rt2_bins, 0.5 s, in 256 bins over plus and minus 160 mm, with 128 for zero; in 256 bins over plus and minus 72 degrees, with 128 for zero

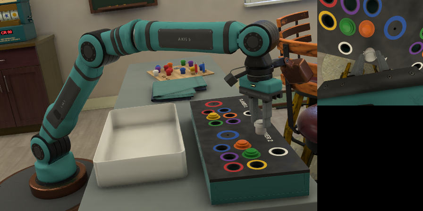R 763 -651 868, 0 1 -100, -34 94 1, 33. Base. Camera 393 -1473 1238, 11 94 -32, 98 -16 -12

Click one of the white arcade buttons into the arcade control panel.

0 133 83 119 128 128 128 255 128 128 128
